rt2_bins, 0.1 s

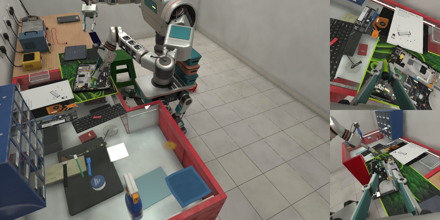R 534 -121 1048, 32 80 -50, 93 -37 0, 42. L 587 260 925, 58 0 -82, 11 -99 8, 13. Camera 671 1339 1595, -33 -65 -68, -90 43 3

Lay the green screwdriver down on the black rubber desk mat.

0 128 128 128 128 128 128 181 132 130 125 130 116 121 254
